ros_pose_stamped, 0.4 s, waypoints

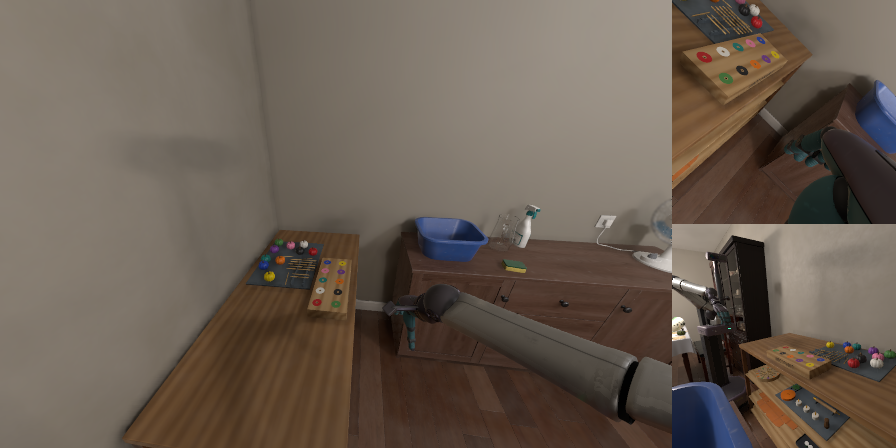R 473 -76 243, 0 0 -100, 100 0 0, 96, tips 15 -12 123, 21 106 124, 4 106 125, -13 107 122, -28 104 102. Base. Head -3 26. Camera 31 151 795, 90 -5 -44, -6 -100 0
pose: {position: {x: 0.4727, y: -0.0757, z: 0.2429}, orientation: {x: 0.707, y: 0.707, z: -0.001, w: 0.001}}
gripper: {position: 0.0960}
thumb: {thumb_x: 0.0149, thumb_y: -0.0120, thumb_z: 0.1231}
index: {index_x: 0.0211, index_y: 0.1056, index_z: 0.1242}
middle: {middle_x: 0.0039, middle_y: 0.1063, middle_z: 0.1253}
ring: {ring_x: -0.0126, ring_y: 0.1067, ring_z: 0.1216}
little: {little_x: -0.0282, little_y: 0.1044, little_z: 0.1022}
base: {forward: 0.0000, left: 0.0000, turn_left: 0.000}
head: {pan: -0.059, tilt: 0.453}

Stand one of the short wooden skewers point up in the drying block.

pose: {position: {x: 0.4729, y: -0.0773, z: 0.2430}, orientation: {x: 0.707, y: 0.707, z: -0.001, w: 0.000}}
base: {forward: 0.0194, left: -0.0702, turn_left: 0.163}
